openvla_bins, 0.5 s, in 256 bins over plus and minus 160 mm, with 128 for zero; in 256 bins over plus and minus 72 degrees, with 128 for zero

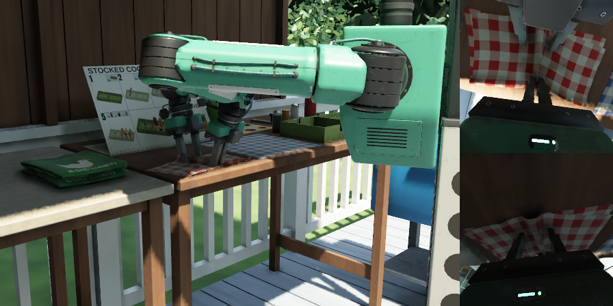R -110 12 1477, 21 98 4, 61 -17 77, 50. L -38 22 1434, -27 87 40, 62 -16 77, 8. Base. Camera 1142, 0 -98 -21

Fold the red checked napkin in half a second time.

128 121 128 129 128 127 115 128 128 128 128 128 128 12 128 128 128
